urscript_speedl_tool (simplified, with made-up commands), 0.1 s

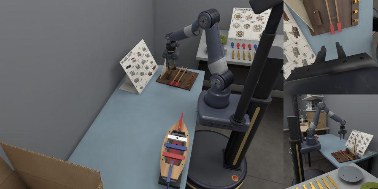R 180 848 1358, 0 100 0, 91 0 -41, 35. Base. Camera 1788, -3 64 77, 100 4 0

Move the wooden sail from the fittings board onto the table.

speedl(in_tool([0.255, -0.116, -0.015, 0.00, 0.02, 0.04]), a=5)
rq_move(174)
set_base([0.000, 0.000, 0.00])
